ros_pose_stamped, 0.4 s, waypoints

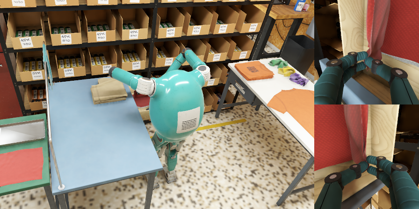R 475 -109 762, 61 -6 -79, 78 -8 62, 0, tips 0 -6 142, 12 7 145, -12 7 145. L 493 87 772, 63 -6 -78, -77 9 -63, 0, tips 0 5 142, 12 -6 144, -12 -7 144. Base. Camera -1272 885 2279, 66 -38 -65, -43 -90 10
right_pose: {position: {x: 0.4754, y: -0.1091, z: 0.7618}, orientation: {x: 0.700, y: 0.635, z: 0.218, w: 0.243}}
right_gripper: {position: 0.0000}
right_thumb: {thumb_x: 0.0000, thumb_y: -0.0064, thumb_z: 0.1424}
right_index: {index_x: 0.0115, index_y: 0.0075, index_z: 0.1452}
right_middle: {middle_x: -0.0115, middle_y: 0.0074, middle_z: 0.1449}
left_pose: {position: {x: 0.4926, y: 0.0865, z: 0.7725}, orientation: {x: -0.627, y: 0.703, z: -0.245, w: 0.227}}
left_gripper: {position: 0.0000}
left_thumb: {thumb_x: 0.0000, thumb_y: 0.0049, thumb_z: 0.1423}
left_index: {index_x: 0.0115, index_y: -0.0058, index_z: 0.1439}
left_middle: {middle_x: -0.0115, middle_y: -0.0072, middle_z: 0.1441}
base: {forward: 0.0000, left: 0.0000, turn_left: 0.000}

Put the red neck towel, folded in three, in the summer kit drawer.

right_pose: {position: {x: 0.4191, y: -0.1031, z: 0.7130}, orientation: {x: 0.691, y: 0.627, z: 0.242, w: 0.267}}
right_thumb: {thumb_x: 0.0000, thumb_y: 0.0121, thumb_z: 0.1316}
right_index: {index_x: 0.0115, index_y: -0.0086, index_z: 0.1370}
right_middle: {middle_x: -0.0115, middle_y: -0.0082, middle_z: 0.1376}
left_pose: {position: {x: 0.4313, y: 0.0939, z: 0.7175}, orientation: {x: -0.620, y: 0.696, z: -0.266, w: 0.246}}
left_thumb: {thumb_x: 0.0000, thumb_y: -0.0129, thumb_z: 0.1315}
left_index: {index_x: 0.0115, index_y: 0.0077, index_z: 0.1373}
left_middle: {middle_x: -0.0115, middle_y: 0.0067, middle_z: 0.1371}
base: {forward: 0.0000, left: 0.0001, turn_left: 0.000}
